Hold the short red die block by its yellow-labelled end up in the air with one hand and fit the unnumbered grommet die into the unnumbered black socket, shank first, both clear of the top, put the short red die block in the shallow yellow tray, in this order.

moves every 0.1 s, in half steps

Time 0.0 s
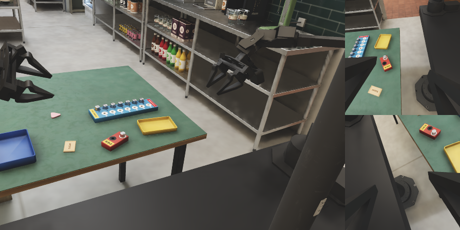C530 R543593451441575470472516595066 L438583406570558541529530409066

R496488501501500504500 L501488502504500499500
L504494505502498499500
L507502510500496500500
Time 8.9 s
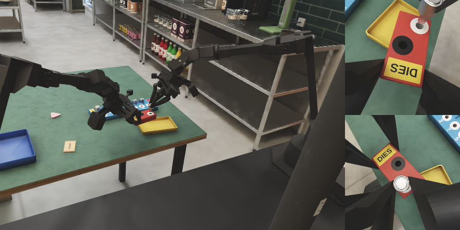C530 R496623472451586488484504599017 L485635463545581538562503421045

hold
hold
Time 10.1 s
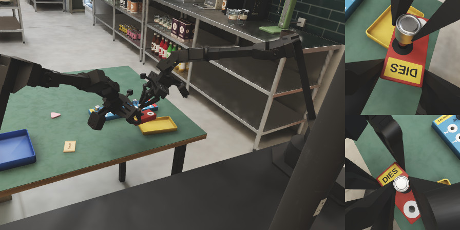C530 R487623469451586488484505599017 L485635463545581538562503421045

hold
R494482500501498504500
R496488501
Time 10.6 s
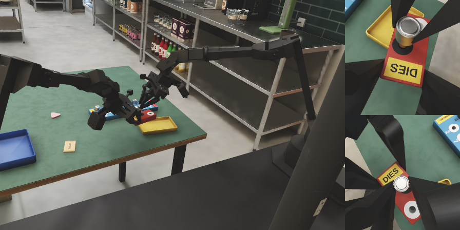C530 R487623469451586488484505599017 L485635463545581538562503421045

R496500501502498501500
R496500499501498502500
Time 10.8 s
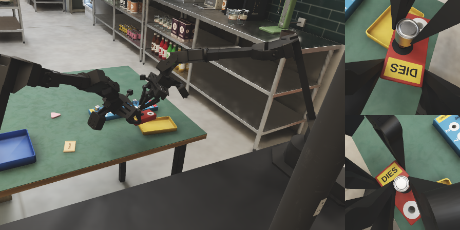C530 R487624469452587488483505599017 L485635463545581538562503421045

R496496499
hold
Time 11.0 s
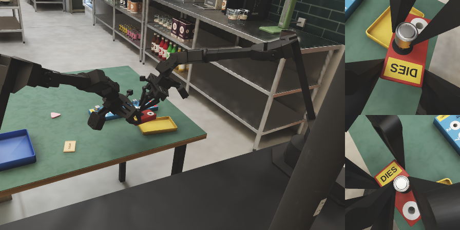C530 R487625469452587488483504598017 L485635463545581538562503421045

hold
R497496503
R498500507499502504500
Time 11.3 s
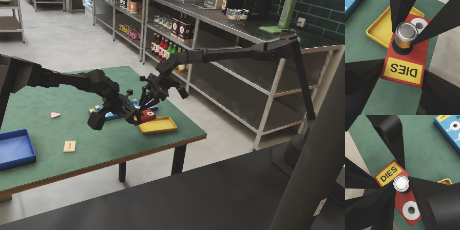C530 R487625469452587488483504598017 L484636463545581538562503421045

R500506508
R500512508499504504500
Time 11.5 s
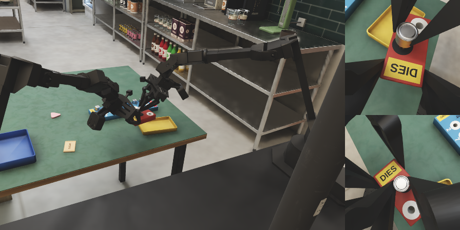C530 R487626469451586488483505598017 L484636463544581538562503421045

R502514506
R500506506499504504500
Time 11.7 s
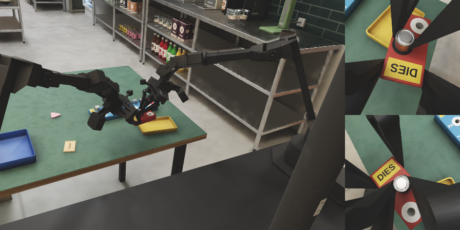C530 R487629469451586487484505599017 L484636463545581538562503421045

R498500507
hold
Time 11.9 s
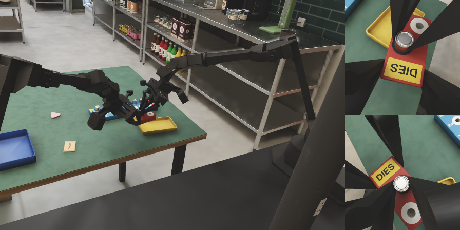C530 R487629469451586487484505599017 L484636463545581538562503421045

hold
hold
R500492506501502502519
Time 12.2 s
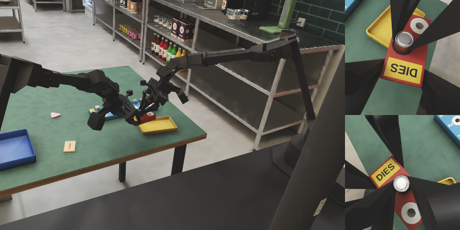C530 R487629469451586487484505599017 L484636463545581538562503421045

hold
hold
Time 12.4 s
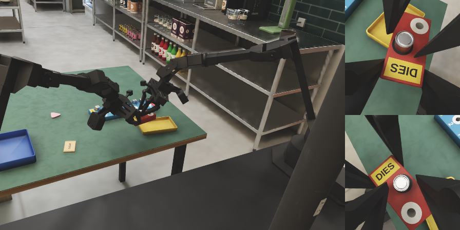C530 R487630469451586487484506599036 L484636463545581538562503421045

hold
R496474507502502506500
R495446510503502510500
R496420514503502512500
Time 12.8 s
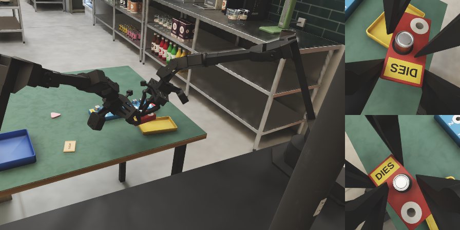C530 R488630469451586487484506599036 L484636463545581538562503421045

R502398514
R516380514 L511468516
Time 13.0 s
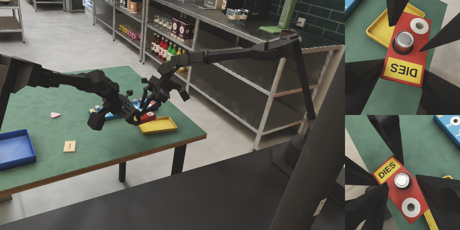C530 R489626470451586487484506599036 L484636463545581538562503421045

R540378509503502512500 L515472523507504496500
R562384507 L526474540507506496500
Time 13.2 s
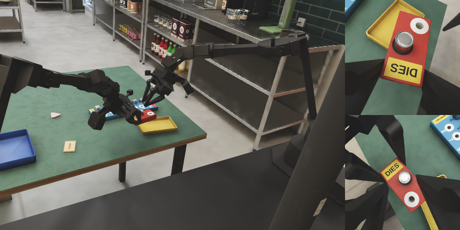C530 R490620470450586488484505599036 L485636464545581538561503421045

R580394504 L538478562507510496500
R580404504 L549480586507514496500
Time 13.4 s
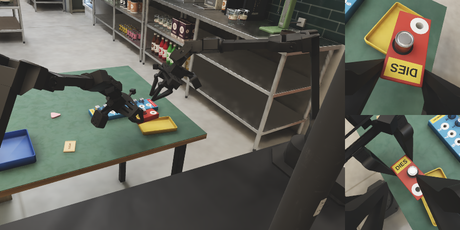C530 R498613470450586488485505599036 L487637468546581537559503419045

R573412502502500506500 L561480603507518496500
R558426500 L560492601507518496500
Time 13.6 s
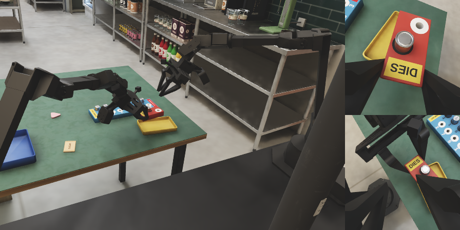C530 R502609470450586488485505599036 L491637474548580535556503417045

R544440500 L551506583508514498500
R527452501 L536520554508510498500
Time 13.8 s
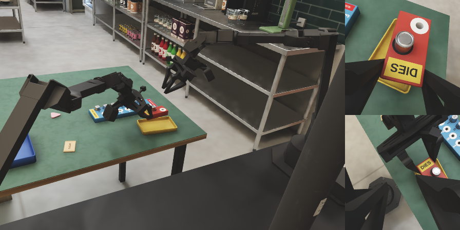C530 R506606470450586488485505599036 L495640481550580533552503415045

L523520531506506498500
L516510514
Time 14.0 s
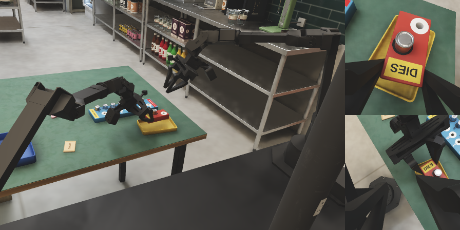C530 R508605470450586488484505599036 L496646484550581532551503414045

hold
hold
